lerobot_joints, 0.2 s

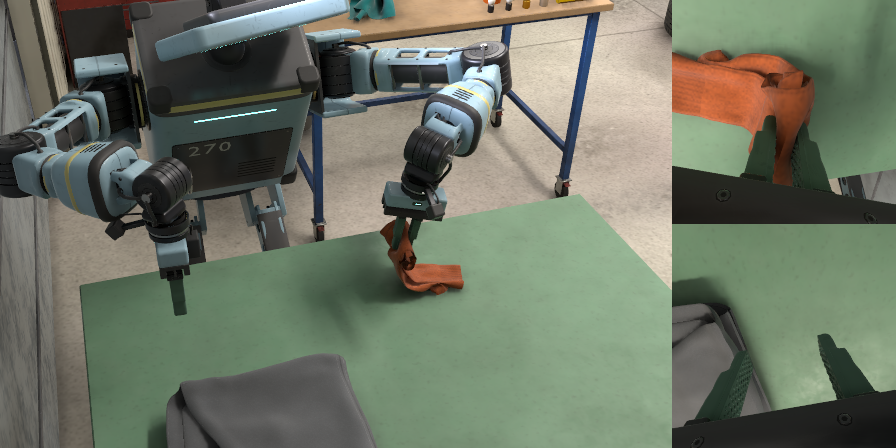R joints 133 33 -89 83 95 -95 -36, 598 -194 164, 9 -1 -100, -99 6 -9, 61. L joints 141 53 -108 105 109 -78 35, 499 246 101, -4 -18 -98, -24 -95 19, 14. Torso joints 350. Base. Camera 1702 -267 1091, -77 24 -59, 30 95 0
{"right_j1.pos": 132.7, "right_j2.pos": 33.0, "right_j3.pos": -89.1, "right_j4.pos": 82.9, "right_j5.pos": 94.5, "right_j6.pos": -95.3, "right_j7.pos": -36.2, "right_grip.pos": 55, "left_j1.pos": 140.8, "left_j2.pos": 52.9, "left_j3.pos": -108.3, "left_j4.pos": 105.5, "left_j5.pos": 109.3, "left_j6.pos": -78.0, "left_j7.pos": 34.8, "left_grip.pos": 13, "t1.pos": 350.3, "forward.pos": 0.0, "left.pos": 0.0, "turn_left.pos": 0.0}

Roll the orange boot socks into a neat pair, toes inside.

{"right_j1.pos": 132.7, "right_j2.pos": 33.0, "right_j3.pos": -89.1, "right_j4.pos": 82.9, "right_j5.pos": 94.5, "right_j6.pos": -95.3, "right_j7.pos": -36.2, "right_grip.pos": 55, "left_j1.pos": 143.1, "left_j2.pos": 52.8, "left_j3.pos": -108.1, "left_j4.pos": 104.3, "left_j5.pos": 108.5, "left_j6.pos": -82.2, "left_j7.pos": 34.4, "left_grip.pos": 9, "t1.pos": 350.3, "forward.pos": 0.0, "left.pos": 0.0, "turn_left.pos": 0.0}
